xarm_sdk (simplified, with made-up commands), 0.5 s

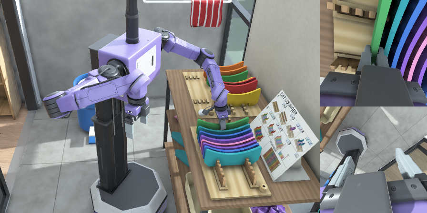R 329 -429 419, 0 0 -100, 0 -100 0, 94. L 532 126 115, 17 11 -98, 56 -83 0, 15. Base. Camera 839 -1285 1244, -35 73 -59, 89 46 4
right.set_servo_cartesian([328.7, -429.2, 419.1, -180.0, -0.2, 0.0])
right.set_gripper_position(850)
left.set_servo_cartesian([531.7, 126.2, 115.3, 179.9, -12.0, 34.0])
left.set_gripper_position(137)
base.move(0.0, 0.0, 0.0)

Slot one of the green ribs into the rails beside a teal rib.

right.set_servo_cartesian([329.0, -428.7, 419.1, -180.0, -0.2, 0.0])
left.set_servo_cartesian([532.1, 125.9, 95.9, 180.1, -11.9, 34.0])
left.set_gripper_position(56)
